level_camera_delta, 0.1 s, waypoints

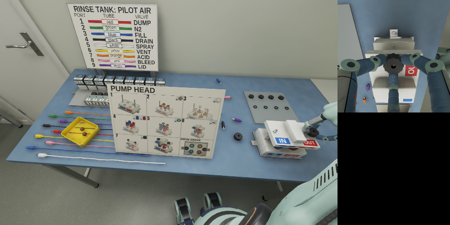R 553 474 267, 0 100 1, -57 1 -82, 29, tips 0 -23 146, 19 11 146, -20 11 146. Base. Head -10 53. Camera 610, 0 80 60, 100 0 0

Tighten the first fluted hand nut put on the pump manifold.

R500499501500513500485t500509497i487493494m512492495 B500500500 E497499
